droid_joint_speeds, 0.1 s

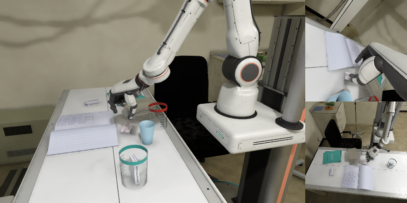R joints 6 9 141 -114 39 114, 516 -168 136, 2 -27 -96, 77 -61 19, 34, tips 21 28 176, 21 105 178, 9 62 105, -14 57 94, -30 55 84. Torso joints 510. Camera 591 715 540, -22 -90 -37, -97 24 0

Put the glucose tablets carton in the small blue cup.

[0.49, 0.21, -0.10, -0.46, -0.25, -0.44, 0.75, 0.000, 0.000, 0.000, 0.000, 0.000, 0.000, 0.000, 0.000, 0.000, 0.000, 0.000, 0.000, 0.000, 0.000, 0.000, 0.000]
